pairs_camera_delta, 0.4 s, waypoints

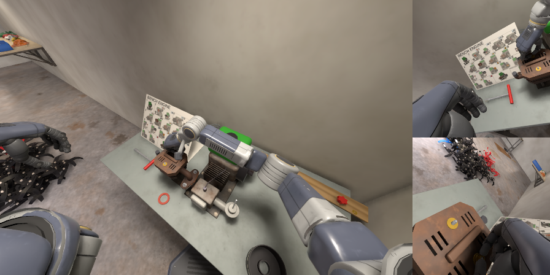R -144 74 662, 4 58 82, -96 -22 20, 0, tips 17 36 105, 19 58 106, 6 43 71, -10 40 64, -21 39 57. L -411 50 374, 1 68 73, -25 71 -66, 35, tips 15 -22 124, 21 -72 126, 4 -72 125, -13 -73 121, -28 -74 110. Base. Head 5 47. Camera 721, 0 -68 -73

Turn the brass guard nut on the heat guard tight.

R: position x=+2 y=+1 z=-1 rotation rx=-0.1 ry=+30.0 rz=+32.0 thumb thumb_x=+1 thumb_y=+5 thumb_z=-1 index index_x=+1 index_y=-5 index_z=-1 middle middle_x=+0 middle_y=+0 middle_z=-3 ring ring_x=+0 ring_y=+0 ring_z=-2 little little_x=+1 little_y=+1 little_z=-2 | L: position x=+0 y=+0 z=+0 rotation rx=+0.0 ry=-0.1 rz=+0.0 thumb thumb_x=+0 thumb_y=+0 thumb_z=+1 index index_x=+0 index_y=+0 index_z=+0 middle middle_x=+0 middle_y=+0 middle_z=+0 little little_x=-1 little_y=+1 little_z=+0 | base forward=+0 left=+0 turn_left=+0.0
